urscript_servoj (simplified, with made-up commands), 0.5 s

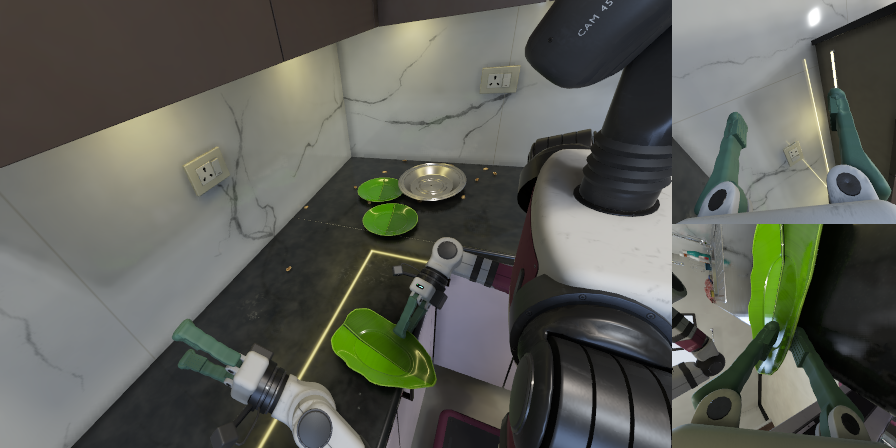R joints -19 -1 113 -122 81 13, 297 -31 25, 29 81 -52, -18 -49 -86, 14. L joints 4 17 123 128 19 153, 534 262 266, 87 13 47, -47 -5 88, 100. Torso joints 793. Camera 163 363 642, 45 -68 -58, -88 -45 -15
right: servoj([-0.3250, -0.0093, 1.9805, -2.1375, 1.4151, 0.2205])
right: rq_move(219)
left: servoj([0.0721, 0.2895, 2.1479, 2.2347, 0.3319, 2.6672])
left: rq_move(0)
set_torso([0.793])

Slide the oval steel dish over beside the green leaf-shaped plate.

left: servoj([-0.0458, 0.3915, 2.1707, 2.5908, 0.4959, 2.8820])
